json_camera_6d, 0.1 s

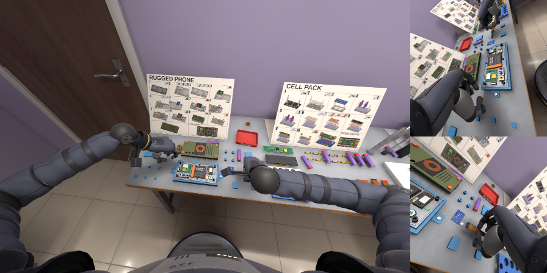R 167 158 604, 3 63 77, 17 -76 62, 0, tips 18 36 106, 19 56 108, 6 44 64, -10 42 57, -22 41 52. L -155 99 620, 0 65 76, -92 30 -25, 7, tips 17 -31 107, 18 -63 108, 7 -44 74, -10 -40 66, -22 -39 59. Base. Head 0 50. Camera 1379, 0 -65 -76
{"right": {"position": [0.167, 0.158, 0.604], "rotation": [-0.984, -0.116, 0.133, 0.174, -0.764, 0.621], "gripper": 0.000, "thumb": [0.018, 0.036, 0.106], "index": [0.019, 0.056, 0.108], "middle": [0.006, 0.044, 0.064], "ring": [-0.010, 0.042, 0.057], "little": [-0.022, 0.041, 0.052]}, "left": {"position": [-0.155, 0.099, 0.620], "rotation": [0.392, 0.700, -0.597, -0.920, 0.300, -0.252], "gripper": 0.007, "thumb": [0.017, -0.031, 0.107], "index": [0.018, -0.063, 0.108], "middle": [0.007, -0.044, 0.074], "ring": [-0.010, -0.040, 0.066], "little": [-0.022, -0.039, 0.059]}, "base": [0.000, 0.000, 0.000], "head": [0.001, 0.868]}

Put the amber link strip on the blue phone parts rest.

{"right": {"position": [0.186, 0.188, 0.597], "rotation": [-0.983, -0.113, 0.144, 0.179, -0.760, 0.624], "gripper": 0.000, "thumb": [0.018, 0.039, 0.105], "index": [0.020, 0.052, 0.106], "middle": [0.006, 0.045, 0.064], "ring": [-0.010, 0.042, 0.057], "little": [-0.021, 0.041, 0.052]}, "left": {"position": [-0.155, 0.100, 0.620], "rotation": [0.392, 0.700, -0.597, -0.920, 0.300, -0.252], "gripper": 0.008, "thumb": [0.017, -0.031, 0.107], "index": [0.018, -0.063, 0.108], "middle": [0.007, -0.044, 0.074], "ring": [-0.010, -0.040, 0.066], "little": [-0.021, -0.039, 0.059]}, "base": [0.000, 0.000, 0.000], "head": [0.001, 0.866]}
